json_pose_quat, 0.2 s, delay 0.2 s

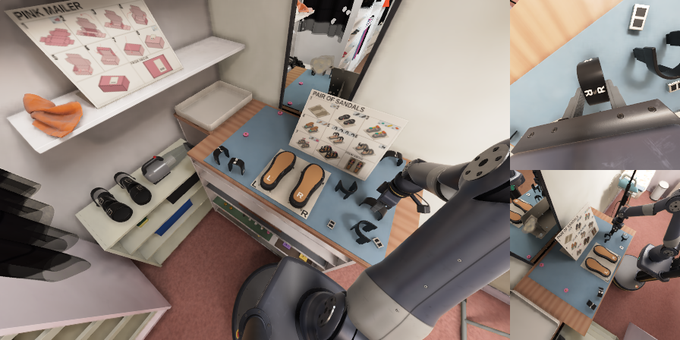R 527 -40 70, 0 0 -100, -97 25 0, 41. Base. Camera 1 196 707, 48 34 -81, 58 -82 0
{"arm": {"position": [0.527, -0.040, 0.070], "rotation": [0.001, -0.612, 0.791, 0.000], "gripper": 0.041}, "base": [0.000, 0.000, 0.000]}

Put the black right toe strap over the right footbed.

{"arm": {"position": [0.528, -0.029, 0.122], "rotation": [0.000, -0.615, 0.789, 0.001], "gripper": 0.031}}
